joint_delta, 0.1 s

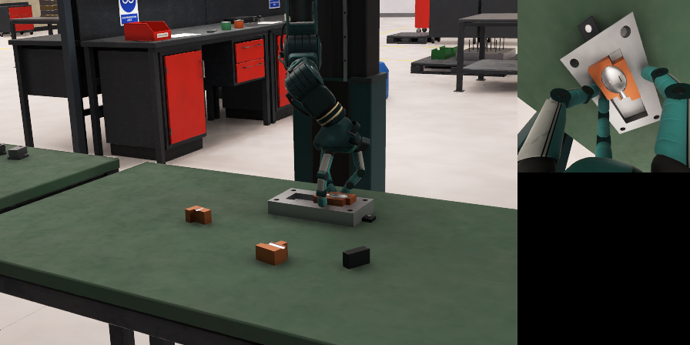R joints -29 -2 93 38 -91 88, 298 194 45, 2 -2 -100, 52 -86 3, 49, tips 0 -15 152, 60 35 153, -12 7 152. Torso joints 839. Base. Camera 1630 840 497, -82 -51 -26, -52 85 -4

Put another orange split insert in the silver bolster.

R496495534500480521504t500493499i500500500m500500500
